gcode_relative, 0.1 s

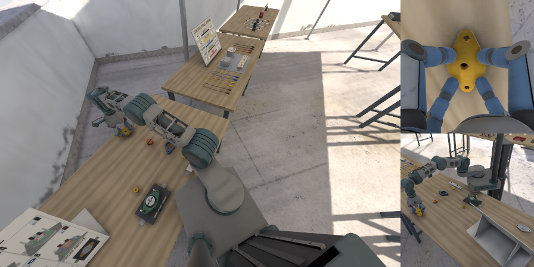R 646 362 42, 0 0 -100, 92 -39 0, 47, tips 0 -35 156, 33 0 156, 0 31 156, -32 0 156. Base. Camera 5 134 718, 51 -23 -83, -41 -91 0

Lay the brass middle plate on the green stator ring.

G91 G1 X-13.0 Y-1.8 Z1.1 A0.0 B0.0 C4.5 S32.2
